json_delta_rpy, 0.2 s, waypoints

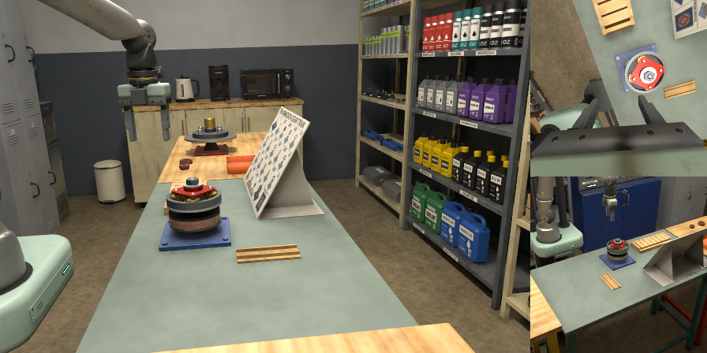R 308 300 1082, 1 0 -100, 98 -21 0, 70. Base. Camera 474 -727 1247, 10 96 -26, 99 -11 -3

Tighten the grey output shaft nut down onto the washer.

{"arm": {"position": {"x": -16.6, "y": -0.1, "z": 7.9}, "rotation": {"roll": -0.1, "pitch": 0.3, "yaw": 0.2}}, "base": {"forward": -0.1, "left": -0.7, "turn_left": 0.0}}
